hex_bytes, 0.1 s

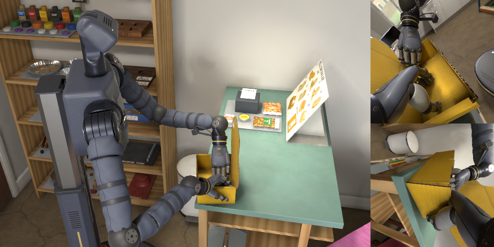R 135 1076 1156, 73 68 -3, 4 0 100, 7, tips 17 37 123, 20 59 124, 5 59 124, -12 58 121, -27 58 109. L 106 1094 1298, 0 100 0, 4 0 100, 55, tips 14 -10 124, 21 -81 125, 4 -80 125, -12 -82 121, -27 -84 109. Base. Camera 1951, -1 54 84, 100 2 0

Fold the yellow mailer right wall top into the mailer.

81580E813800800800FFF7F572E86C80187883280083181C7FE81980C8008008008008008008008008006E8800800800800800800800800800800800800800800800800800800
